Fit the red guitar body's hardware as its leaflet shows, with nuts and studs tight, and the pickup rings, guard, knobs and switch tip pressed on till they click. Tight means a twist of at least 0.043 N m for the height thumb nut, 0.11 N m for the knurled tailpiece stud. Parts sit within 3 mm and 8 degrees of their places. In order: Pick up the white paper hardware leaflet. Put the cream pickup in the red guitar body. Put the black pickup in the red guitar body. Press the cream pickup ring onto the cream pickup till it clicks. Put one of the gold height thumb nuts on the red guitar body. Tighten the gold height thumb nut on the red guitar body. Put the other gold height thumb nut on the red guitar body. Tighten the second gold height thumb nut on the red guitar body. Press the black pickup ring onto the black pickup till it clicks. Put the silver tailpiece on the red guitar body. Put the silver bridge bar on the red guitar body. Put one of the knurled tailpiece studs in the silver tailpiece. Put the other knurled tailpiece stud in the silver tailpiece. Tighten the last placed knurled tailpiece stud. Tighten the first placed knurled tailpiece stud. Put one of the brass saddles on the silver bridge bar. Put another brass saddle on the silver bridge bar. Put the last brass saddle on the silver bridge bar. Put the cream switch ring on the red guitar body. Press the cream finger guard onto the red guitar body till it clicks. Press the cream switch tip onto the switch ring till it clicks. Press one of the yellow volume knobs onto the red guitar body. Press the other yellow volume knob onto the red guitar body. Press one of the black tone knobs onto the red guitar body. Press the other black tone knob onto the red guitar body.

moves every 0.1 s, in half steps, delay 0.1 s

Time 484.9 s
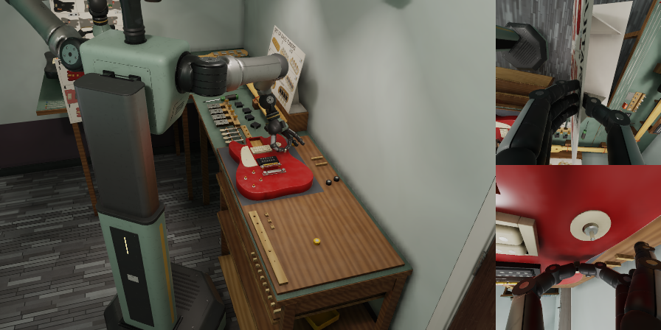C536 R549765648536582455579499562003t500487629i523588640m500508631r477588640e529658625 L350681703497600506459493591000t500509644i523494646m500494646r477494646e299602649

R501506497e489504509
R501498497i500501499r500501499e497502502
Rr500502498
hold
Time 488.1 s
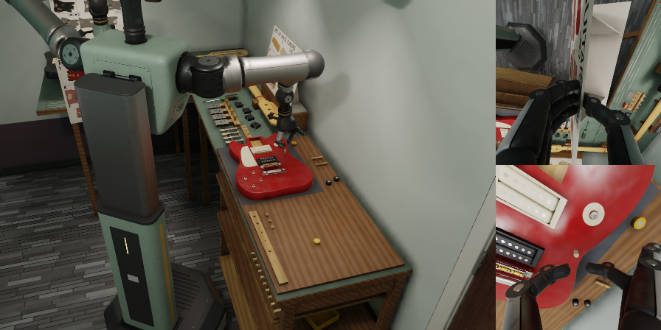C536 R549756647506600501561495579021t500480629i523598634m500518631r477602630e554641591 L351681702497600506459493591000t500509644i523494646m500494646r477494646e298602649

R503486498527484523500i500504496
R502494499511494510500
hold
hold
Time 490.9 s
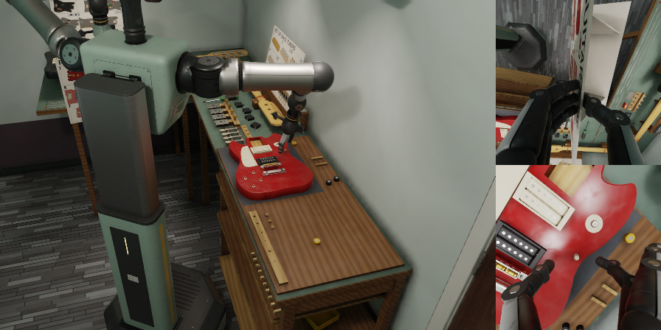C536 R549756646491598518554489584065t500453645i523600632m500535647r477602630e559643571 L351681702497600506459493591000t500509644i523494646m500494646r477494646e299602649

Rt500509500m500488500
Rt500510500m500495500
Rt500511500m500495500
Rt500512500m500496500
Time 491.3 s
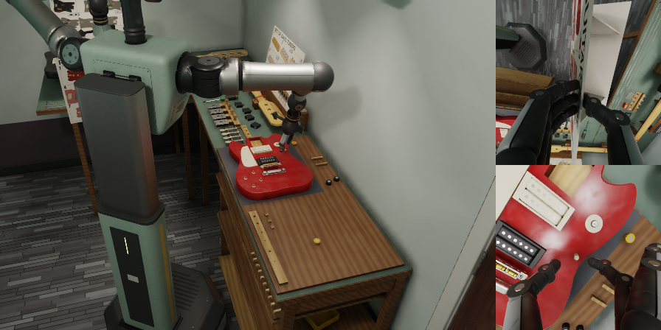C536 R549756646491598518554489584040t500464645i523600632m500522647r477602630e559643571 L351681702497600506459493591000t500509644i523494646m500494646r477494646e299602649

Rt500512500
Rt500506500
Rt500504499i500502498m500493498r500499501 Lr500514493
Rt500502500i500503497m500499500r500500499
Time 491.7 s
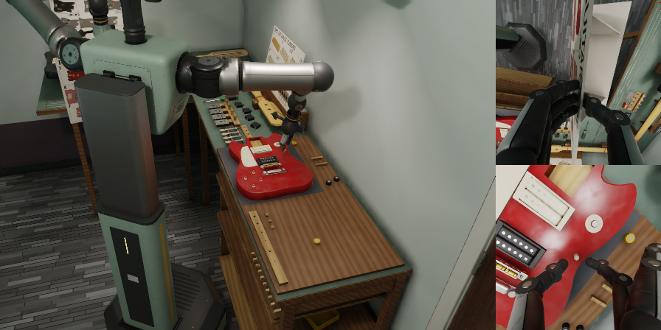C536 R549756646491598518554490584025t500475645i523600632m500518647r477602630e559643571 L351681702497600506459493591000t500509644i523494646m500494646r477494646e299602649

Rt500505500m500501500
Rt500503499i500503497m500499499r500501499
Rt500501500m500502500
Rt500501500m500501500
Rt500502500m500502501r500504497
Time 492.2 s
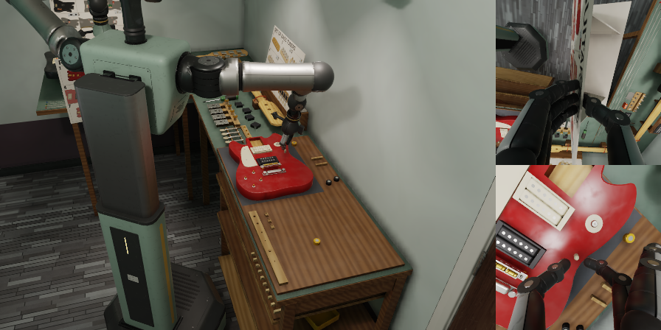C536 R549756646491598518554490584020t500479645i523599633m500516646r477600632e559643571 L351681702497600506459493591000t500509644i523494646m500494646r477494646e299602649

hold
Rr500502498
R501504497
R501514497500502500500
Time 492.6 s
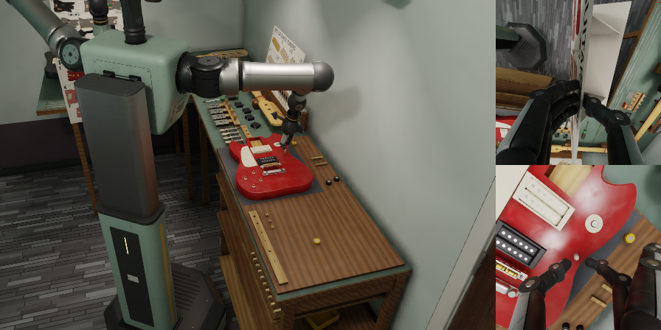C536 R549756646491598518554490584020t500480645i523598633m500518647r477603629e559643571 L351681702497600506459493591000t500509644i523494646m500494646r477494646e299602649

R499522498
R499524498
R499520498
R498514497
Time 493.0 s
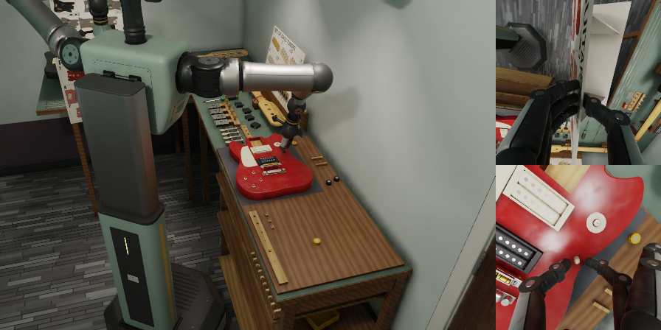C536 R549760646491598518554490583020t500480645i523598633m500518647r477603629e558644573 L351681702497600506459493591000t500509644i523494646m500494646r477494646e299602649

R499508498
hold
hold
hold
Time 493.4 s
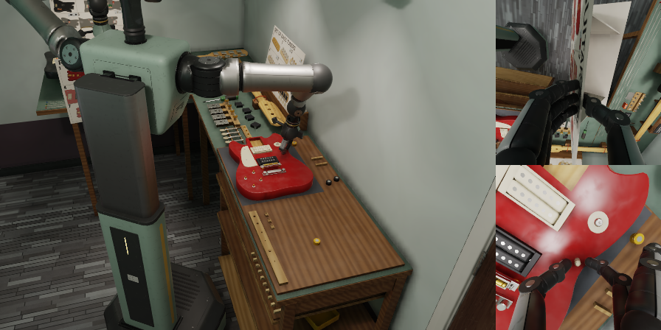C536 R549762646491598518554490583020t500481645i523598633m500518647r477603629e558645573 L351681702497600506459493591000t500509644i523494646m500494646r477494646e299602649

Rt500501500i500504496m500498500
Rt500504500m500495500
hold
Rt500504500m500495500
Rt500504500m500495500
Rt500504500m500495500
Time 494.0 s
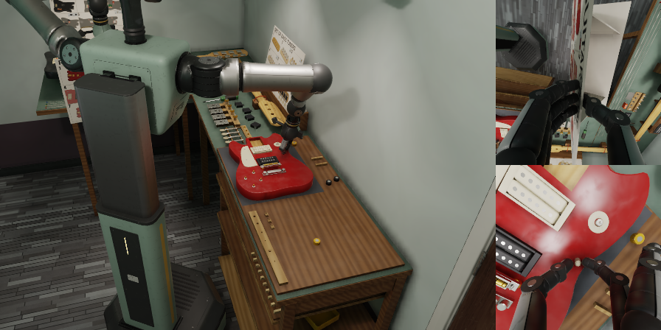C536 R549762646491598518554490583012t500483645i523598633m500513647r477603629e558645574 L351681702497600506459493591000t500509644i523494646m500494646r477494646e299602649

Rt500504500m500495500
Rt500502500m500499500
Rt500503499i500504497m500495498r500499501
Rt500506497i500501499m500490495r500494505
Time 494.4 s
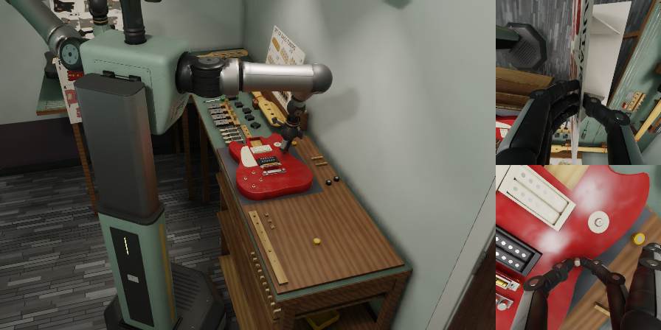C536 R549762646491598518554490583007t500485645i523598633m500510647r477603629e558645573 L351681702497600506459493591000t500509644i523494646m500494646r477494646e299602649

Rt500508497i500497503m500489495
R499496498t500508497i500494505m500489495r500494505
R499488498i500494505r500494505
R499478498i500494505r500494505
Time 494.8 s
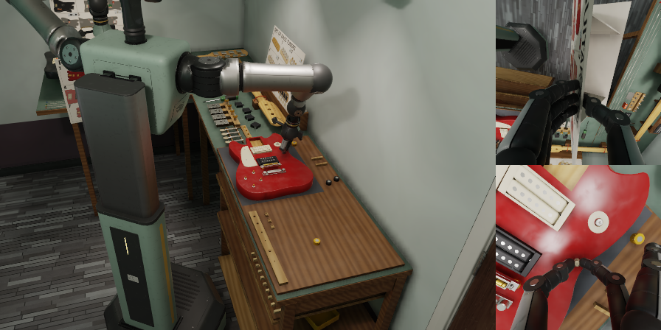C536 R549762646491598518554490583005t500486645i523597634m500508646r477597634e558645573 L351681702497600506459493591000t500509644i523494646m500494646r477494646e299602649

R498470504500498500500i500495504r500493505
R491468534500490500500
R482474567500482500500
R480490572499482498500i500499501r500496502e484496582
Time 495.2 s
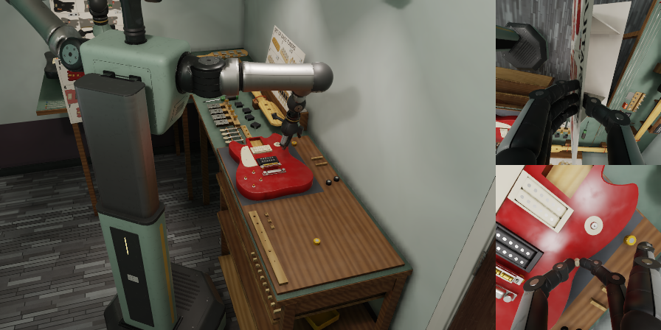C536 R548757649490598518552490585005t500486645i523590639m500508646r477590639e558644574 L351681702497600506459493591000t500509644i523494646m500494646r477494646e299602649

R484506556499486498500e483498569
R491506527500492500500r500496502
Rr500495502
hold
